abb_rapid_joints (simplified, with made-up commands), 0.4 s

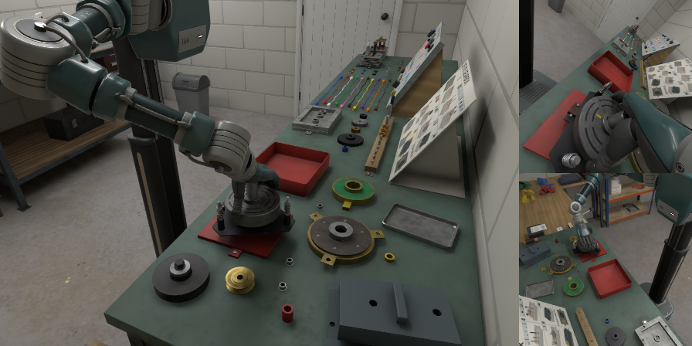R joints 72 73 -101 96 124 -53 -88, 417 -278 75, -1 1 -100, 0 100 1, 96, tips 16 -15 120, 21 119 115, 4 119 118, -13 116 116, -28 110 97. Torso joints 823. Base. Camera 713 -848 534, -37 78 -51, 91 42 -2
MoveAbsJ [71.8,73.4,-101.4,96.5,123.7,-52.8,-87.9], v10, fine, tool0;
g_MoveTo 96.0;
Set_thumb [15.5,-14.8,119.9];
Set_index [21.3,119.2,115.2];
Set_middle [3.5,119.1,117.6];
Set_ring [-12.9,116.2,115.9];
Set_little [-27.7,110.4,97.3];
Set_torso [823.3];
Set_base [0.0,0.0,0.0];

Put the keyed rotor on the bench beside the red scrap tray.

MoveAbsJ [73.8,75.2,-100.1,98.9,122.6,-54.9,-85.2], v50, fine, tool0;
g_MoveTo 95.6;
Set_thumb [15.3,13.6,125.4];
Set_index [20.0,104.9,120.7];
Set_middle [4.6,107.3,120.5];
Set_ring [-12.5,110.6,117.9];
Set_little [-27.7,111.5,97.4];
